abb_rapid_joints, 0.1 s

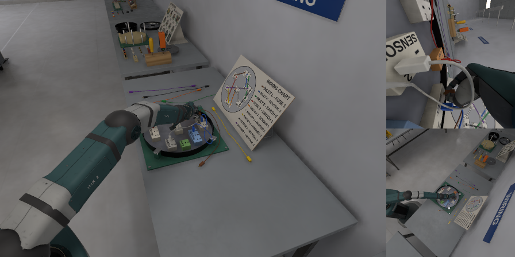R joints -17 74 49 -6 -44, 870 235 61, 61 -25 -75, 60 76 24, 0, tips 8 39 123, 16 58 125, 7 45 63. Torso joints 625. Base. Camera 150 -361 766, 57 50 -65, 66 -75 0
MoveAbsJ [-17.0,74.3,49.5,-6.4,-43.8], vmax, fine, tool0;
g_MoveTo 0.0;
Set_thumb [8.3,39.2,122.9];
Set_index [16.0,58.5,125.3];
Set_middle [6.6,45.1,62.6];
Set_torso [625.4];
Set_base [0.0,0.0,0.0];

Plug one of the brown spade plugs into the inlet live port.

MoveAbsJ [-17.0,74.5,48.9,-5.6,-43.8], vmax, fine, tool0;
g_MoveTo 0.4;
Set_thumb [16.3,54.2,116.9];
Set_index [19.0,40.5,117.3];
Set_middle [6.6,45.2,64.6];
